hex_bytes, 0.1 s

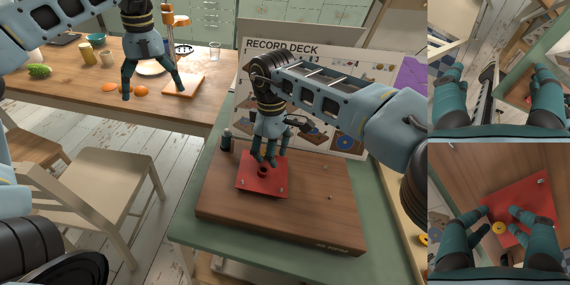R 147 408 351, 17 98 -13, -61 0 -79, 31, tips 19 -23 131, 19 24 131, -19 24 131, -19 -24 131. L -150 277 459, -1 100 0, 95 1 32, 112, tips 19 66 131, 19 -66 131, -19 -66 131, -19 66 131. Base. Camera 491, 0 72 70, 100 0 0

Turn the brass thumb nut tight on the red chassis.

8067EB8008547FE67AB81800800800800800800800800800800800800800800800800800800000800800800800800800800800800800800800800800800
